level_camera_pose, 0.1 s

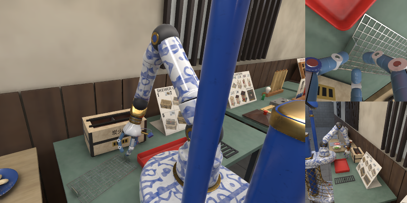R -100 565 714, -24 94 -25, -63 -34 -70, 26, tips 0 -23 147, 18 10 146, -17 10 147. Base. Camera 625, 2 38 92, 100 -5 0
R475641428476594475437466430026t500500500i500500500m500500500 B500500500

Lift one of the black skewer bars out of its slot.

R475633429475595480424468443025t500502500
